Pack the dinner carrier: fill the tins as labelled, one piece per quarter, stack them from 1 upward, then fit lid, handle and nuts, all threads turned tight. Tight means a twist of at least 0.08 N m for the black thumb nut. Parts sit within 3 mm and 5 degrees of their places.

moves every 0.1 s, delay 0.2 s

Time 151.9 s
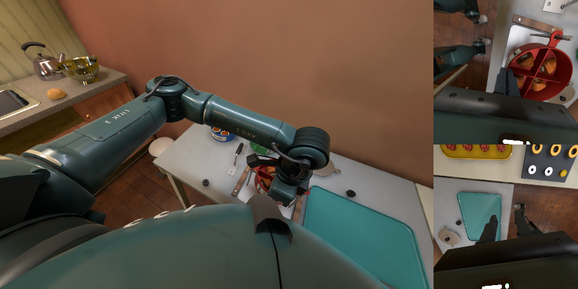C549 R636586227500600500477500403037e602524160 L539609292500600501551499586003e471548323 E516549

L500530500
L500529500
L500526500
L500522499
L501515500
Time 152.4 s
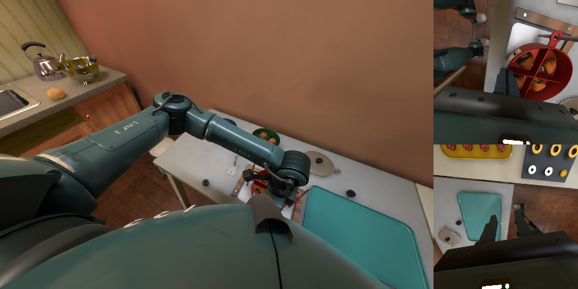C549 R636586227500600500477500403037e602524160 L539625292500600501550499586003e472556321 E516549

L500509500
L500503500
hold
hold
L500501500500500500512
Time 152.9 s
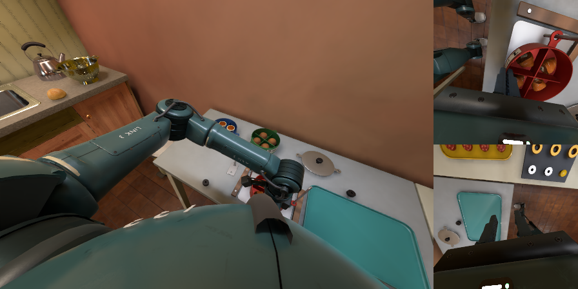C549 R636586227500600500477500403037e602524160 L540631292501600501550499586003e472560320 E516549

hold
hold
hold
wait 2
R495502510500498500478 L500487500
R489506522500496500500 L500473500
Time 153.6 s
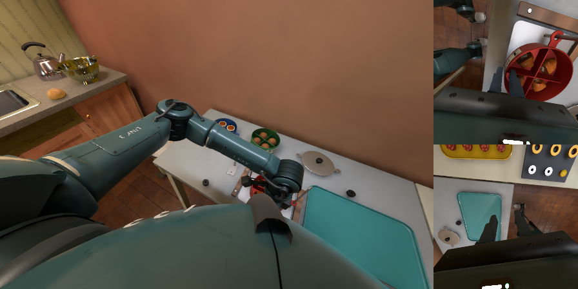C549 R636586227500600500477500403037e602524160 L540632292501600501550499586015e472560320 E516549

R483510535500493500500 L500463501
R478512543500492500500 L498459502
R475513547500491500500 L487463506500495500500
R475513548500490500500 L473471511500489500500
R475512548500490500500 L460479516500485500500
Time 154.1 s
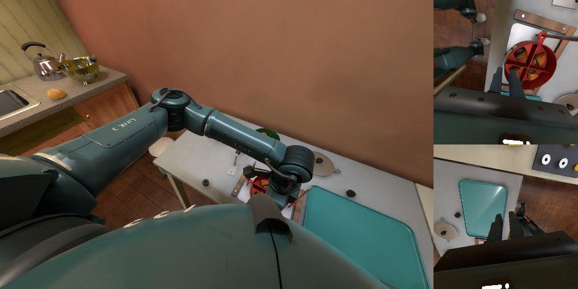C549 R630590240500600500486500401015e611525168 L539617292501600501551499586015e471553322 E516549

R475512549500490500500 L452485519499484501500
R476513548500490500500 L449488520499484501500
R476514548501491500500 L448488520500484500500
R476513548501491500500 L449487520500485500500
R476512548500490500500e512524556 L450487520500485501500
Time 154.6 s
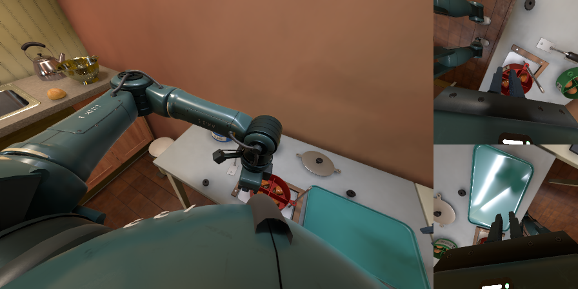C549 R616597266500600499504499400015e628535193 L518606300501600501527499596015e448547327 E516549

R476513548500490500500 L450488520500484501500
R476513549501490500500 L449488520499484501500
R475514548501490500500 L448488520499484501500
R475513548500490500500 L448487521500484501500
R476513548500491499500 L449487521500485500500
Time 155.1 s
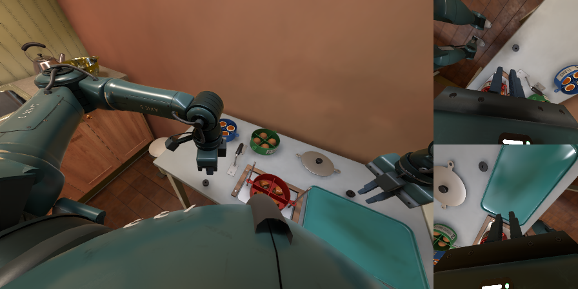C549 R603605292500600499522499402015e633548223 L491599311501600501498499600015e416543322 E516549

R477513548501491499500 L450488520500485500500
R476513548501490500500 L449488521500484501500
R476513549501490500500 L449488521500484501500
R476513549501490500500 L449488521500485500500
R476513549501490500500 L451488520500485500500
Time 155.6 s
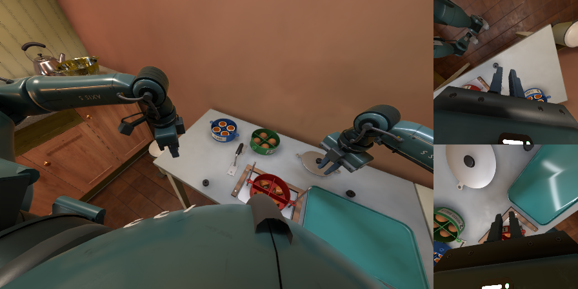C549 R590612318501600499539499408015e624558252 L463593321500600500469500595015e390540304 E516549

R477512548501491499500 L460490516500488501500
R477513549501491499500 L471493511500491501500
R477514549501490500500 L484496506500495501500
R478514547501490500500
R485517534501492499500
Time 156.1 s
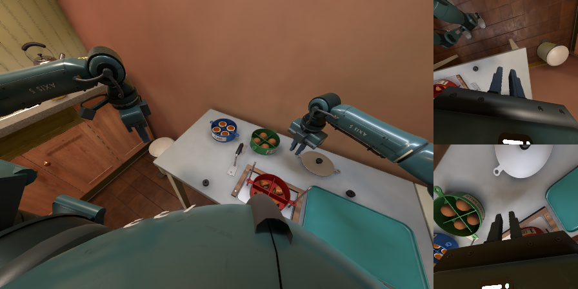C549 R577619344501600499555499416015e606561275 L440587330500600500447500585015e378539289 E516549

R492519519501495499500 L501500500500500500500
R498513507501497500500 L501500500
R500505502
hold
hold
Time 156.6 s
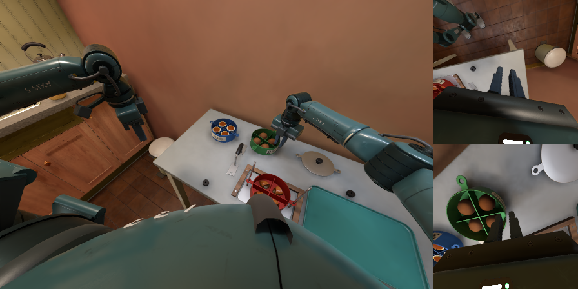C549 R569627359501600499565499424015e588563287 L438586331500600500446500584015e377539288 E516549

R500506500
R500512500499501501500
R500514500
R500511501
hold
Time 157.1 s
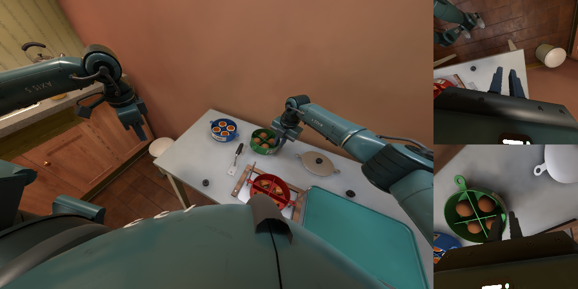C549 R569630359501600499565499424015e587564287 L438586331500600500446500584015e377539288 E516549

R500502500
hold
R501500500500500500485
hold
R500500500
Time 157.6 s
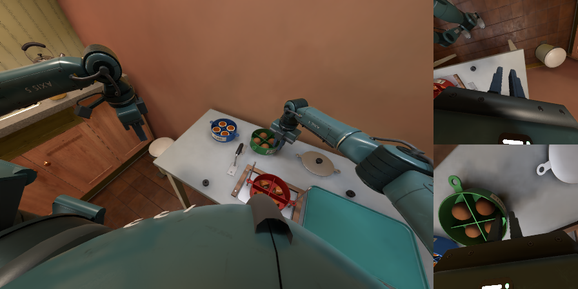C549 R569633359500600499564499424015e585565287 L439587331500600500446500584015e377539288 E516549

hold
hold
hold
R500490500
R500481500500498500500
R500475500500492500500
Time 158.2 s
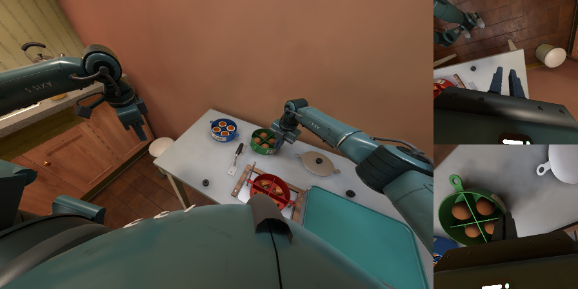C549 R569633359500600499565499424003e585565287 L439587331500600500446500584015e377539288 E516549

R499475499500486500500
R499476499500483500500
R499477498500482501500
R499477497500481501500
R499476496500481501500
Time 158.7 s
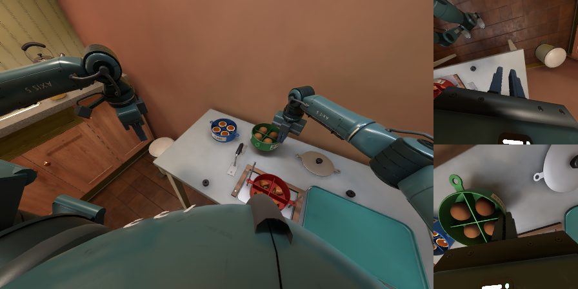C549 R569621358501600498579498439003e589560287 L439587331500600500446500584015e377539288 E516549

R498477494500481500500
R497478493500482500500
R497478490500482500500
R496479489500481501500
R495481487500481501500
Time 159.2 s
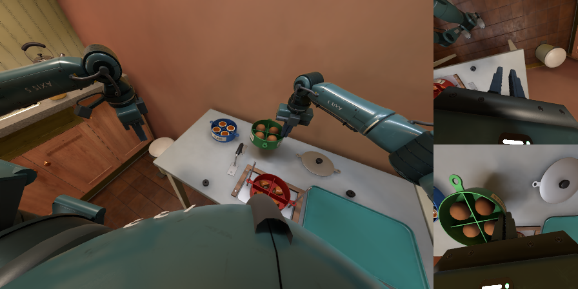C549 R568609355501600498595499470003e594554286 L439587331500600500446500584015e377539288 E516549

R494482485500482501500
R495483484500482501500
R495483485500482501500
R495483485499482500500
R495483485499482500500
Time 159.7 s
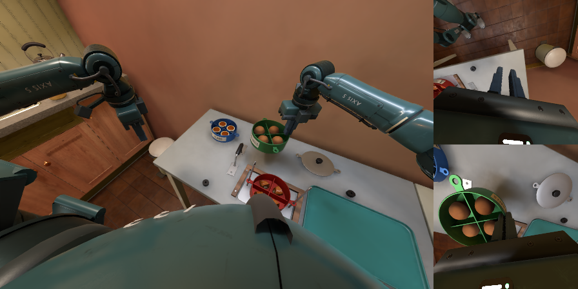C549 R566598347500600499600500508003e601550282 L439586331500600500446500584015e377539288 E516549

R495483484499481501500
R495483484500481501500
R494485483500482501500
R493486482499482501500
R493489481499482500500
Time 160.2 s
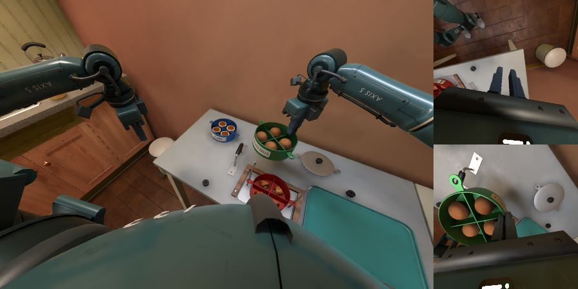C549 R563590340501600499592500539003e605547280 L438586331500600500446500584015e377539288 E516549

R493492479500481500500
R493495478500481501500
R493498477499482501500
R493500477499482501500
R493500478499482501500
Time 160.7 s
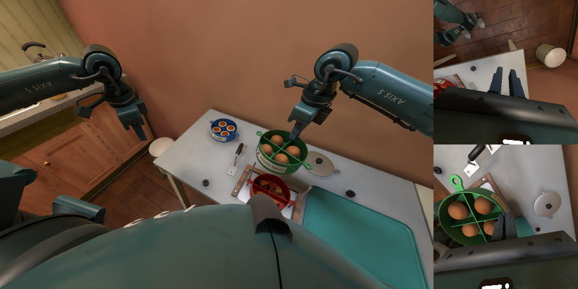C549 R560585329501600500573500568003e609546276 L439586331500600500446500584015e377539288 E516549

R494500482499485501500
R496503488500490500500
R498511494500495500500
R499520498
R499524499499500501500
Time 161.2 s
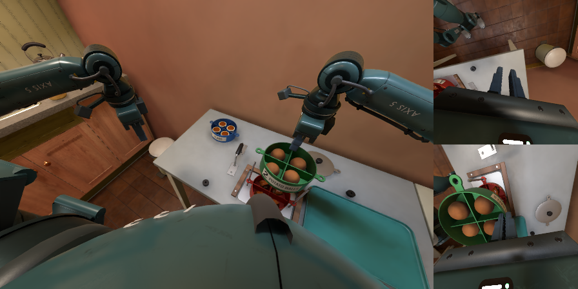C549 R557587320501600500553500585003e613547272 L439587331500600500446500584015e377539288 E516549

R500523500
R500514500
hold
hold
R499501500499498500500
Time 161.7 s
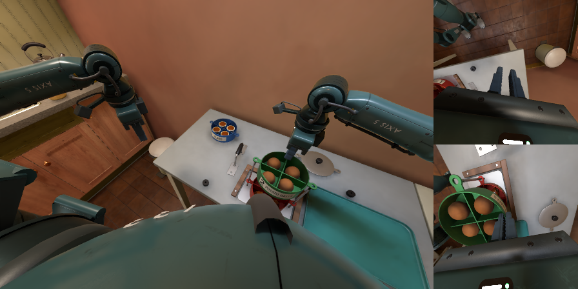C549 R557597320500600499553501585003e613552271 L438586331500600500446500584015e377539288 E516549

R499504501
R499505501500499501500
R500505501500499501500
R500506500
R500506500
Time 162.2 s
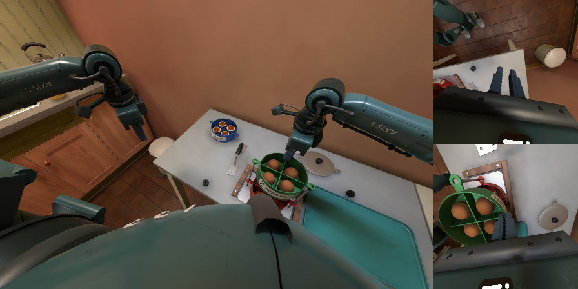C549 R556599320500600499551501586003e613552271 L439587331500600500446500584015e377539288 E516549

R500504500
hold
hold
hold
R500508499
R500519499
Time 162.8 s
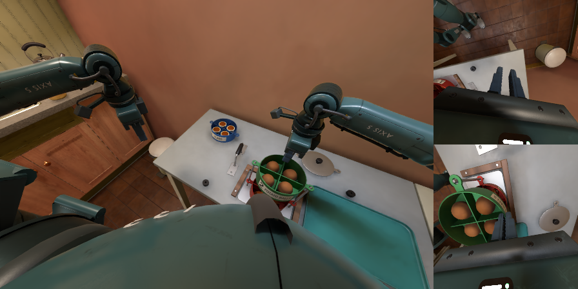C549 R557601320500600499550501586003e613554271 L439586331500600500446500584015e377539288 E516549

R500527500
R500529500
R499527500
R499524499
R500517500
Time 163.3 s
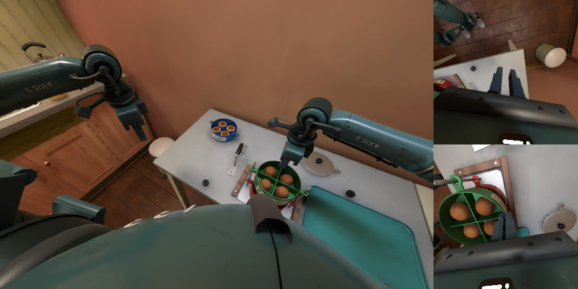C549 R557611320500600499551501586003e612558270 L439587331500600500446500584015e377539288 E516549

R500510500
hold
hold
R500500499
hold
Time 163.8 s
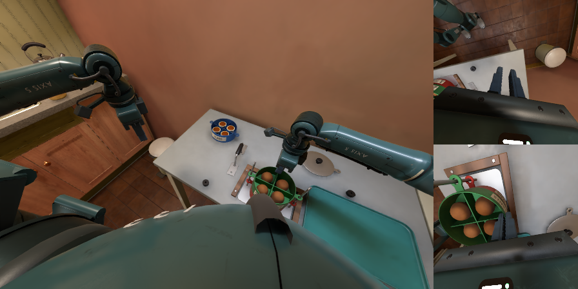C549 R557620320500600499550501586003e612562269 L439586331500600500446500584015e377539288 E516549

R500501499500500500512
hold
hold
hold
hold
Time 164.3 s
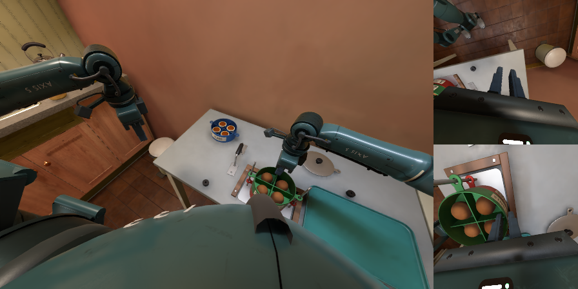C549 R557620320500600499550501586015e612562269 L439587331500600500446500584015e377539288 E516549

hold
R500487500 L507504505500504500500
R501474500e501494501 L514509511500508500500e510497516
R508466495e509482496 L522514519500512500500
R515465488e516477489 L529517524500516500500
R524465481500501500500 L532520525500518500500
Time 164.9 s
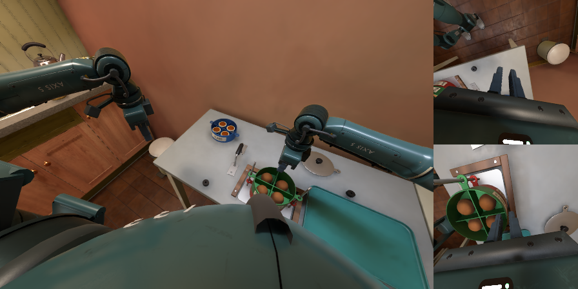C549 R557613319500600499550501586015e612560269 L443589334500600500453500588015e379539291 E516549

R530467475 L532520526500518500500
R536472470500501500500 L532520526500518500500
R538480468 L532519525501518500500
R540488467499501500500 L532519526501518499500
R541494466 L532519526501518499500
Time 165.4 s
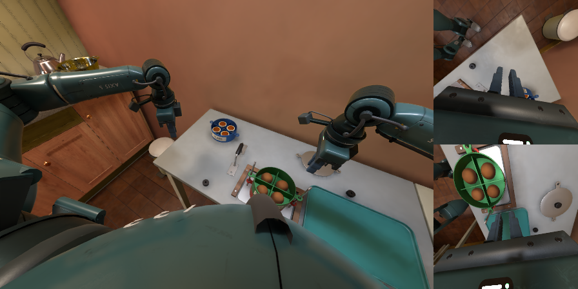C549 R572596307500600500551500586015e624550256 L459600348499600499484501599015e394541308 E516549

R541498465 L532520526501518500500
R542499465500501500500 L532519526501518500500
R541499465 L532519526500518500500
R540498463 L532520526500518500500
R538497462 L532520526501518499500
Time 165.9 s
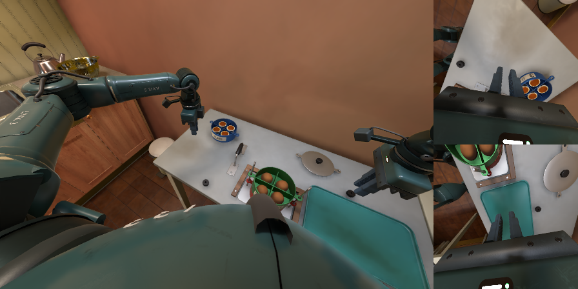C549 R594593288499600500553500585015e633545227 L477610362500600500518500598015e412546320 E516549

R537497460500501499500 L531519526501518499500
R535497459 L531519526501518500500
R533496457 L530521524501517500500
R531496456499501500500e478489450 L520522517501514500500
R529495455 L509520509501510500500
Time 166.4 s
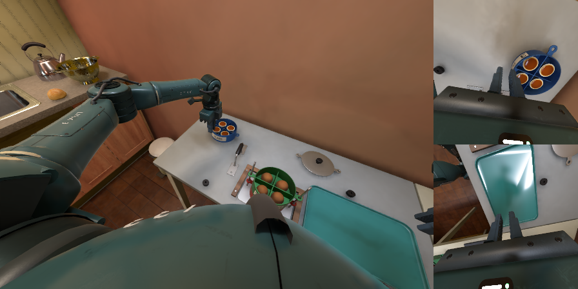C549 R614591267500600500553500585015e629537196 L494621376500600500549500587015e436552326 E516549

R526494454 L502512504501505500500
R525494452500501499500
R524495452 L500500500500500499500
R523495454e469497469
R519495462e476501478
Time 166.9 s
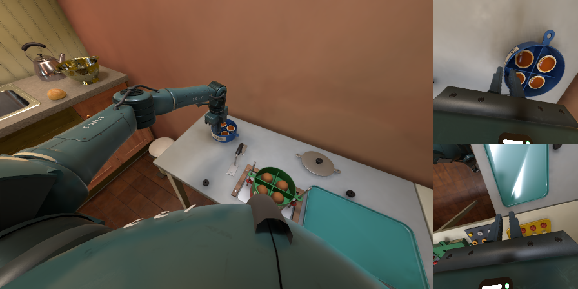C549 R630588239500600500555500584015e611530167 L498628380500600501560499580015e447556326 E516549

R513497473
R507498485
hold
hold
hold
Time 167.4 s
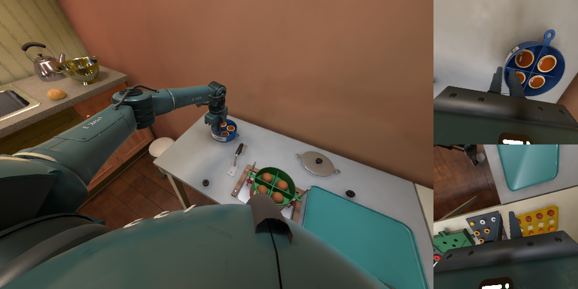C549 R636587227500600500555500584015e603531159 L498628380501600500560499580015e447557326 E516549

hold
L499505499
L499510499499500501500
L499512499
L501510500500500500500
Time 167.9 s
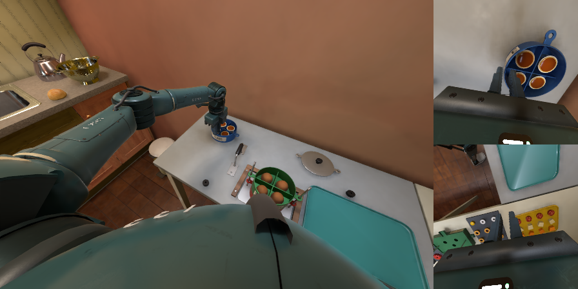C549 R636587227500600500555500584015e603530159 L497629379500600500560500580015e447557326 E516549

L500506500
L500502500
hold
L500500500500500500485
hold
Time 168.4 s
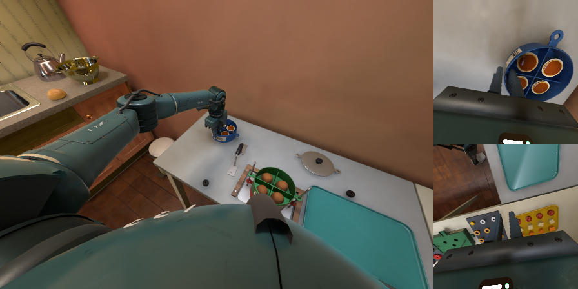C549 R636587227500600500555500584015e603530159 L497633379500600500560500580015e449559325 E516549

hold
hold
hold
hold
L500490500
L500479500
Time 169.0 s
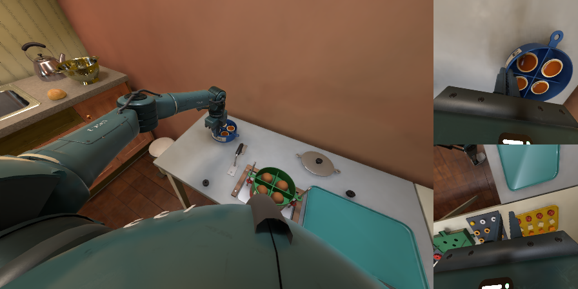C549 R636587227500600500555500584015e603530159 L497633379500600500560500580003e449559325 E516549

L501466500
L502458497501499500500
L504452492
L508451485500499499500
L512455475500498499500
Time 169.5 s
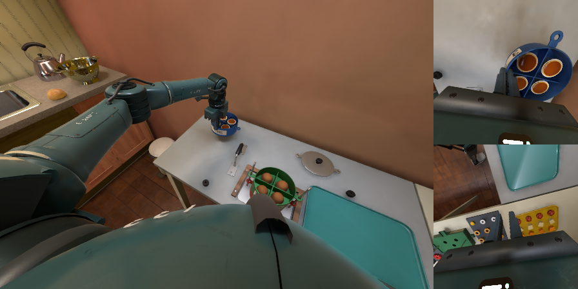C549 R636587227500600500555500584015e603530159 L498618378499600500559500581003e445553327 E516549

L516462467
L518466462500499500500e494480501
L519467460500499500500
L519469459500498500500
L520473457
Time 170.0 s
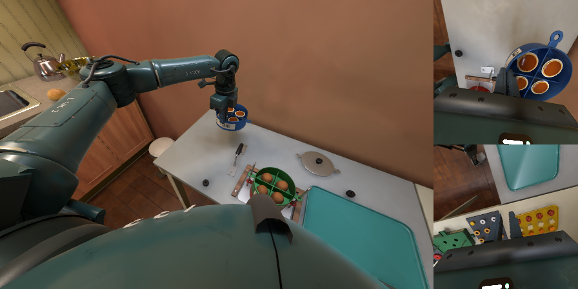C549 R636587227500600500555500584015e603530159 L505596362499600500557500582003e439541327 E516549

L522480455500499499500
L523488452500499499500
L523494452
L523498451500499500500
L524499450500498500500
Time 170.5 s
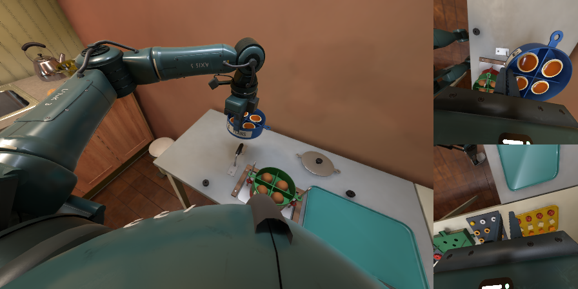C549 R636587227500600500555500584015e603530159 L517586338500600500555500583003e442535327 E516549

L524499451
L523499451501499499500
L523499451501499499500
L523499451500498499500
L523499452
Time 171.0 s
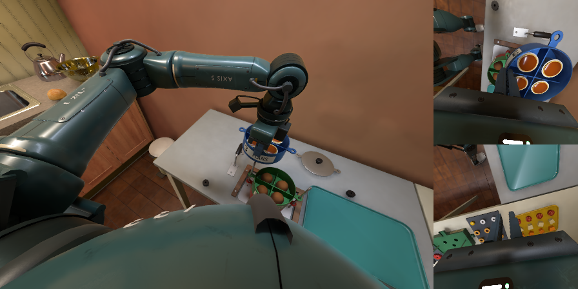C549 R636587227500600500555500584015e603530159 L529585312499600501553500585003e455534327 E516549

L519500461
L513502473
L506510486
L502519496
L500524500
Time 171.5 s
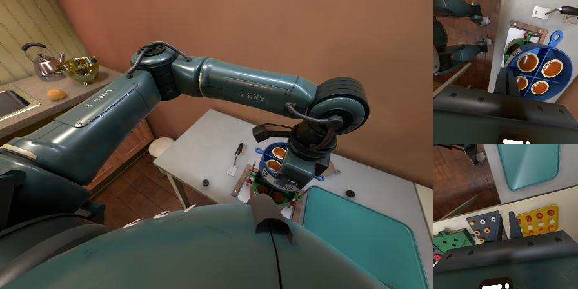C549 R636587227500600500555500584015e603530159 L539586292500600500552500586003e470534323 E516549

L500523500
L500514500
hold
hold
hold
